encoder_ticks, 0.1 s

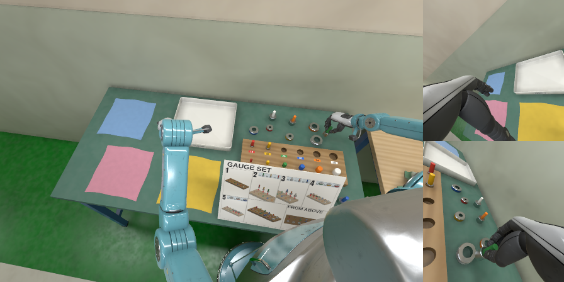R joints -15 78 -23 78 100 -10 -18, 353 -594 949, 6 -1 -100, 99 -10 6, 5, tips 16 37 124, 21 59 125, 4 55 126. L joints 50 1 -29 91 7 -101 29, 559 83 1191, 0 0 -100, -100 0 0, 96, tips 15 12 123, 21 -106 124, 4 -106 125. Torso joints 498. Base. Camera 159 185 1834, 44 -27 -86, -55 -83 -2
1882,2933,1789,2931,3187,1937,1840,5,16,37,124,21,59,125,4,55,126,2623,2060,1721,3079,2125,901,2382,96,15,12,123,21,-106,124,4,-106,125,498,0,0,2048

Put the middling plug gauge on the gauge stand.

1893,2900,1822,2967,3197,1884,1731,0,16,50,120,21,51,122,4,51,124,2622,2060,1721,3080,2125,901,2382,96,15,12,123,21,-106,124,4,-106,125,498,0,0,2048
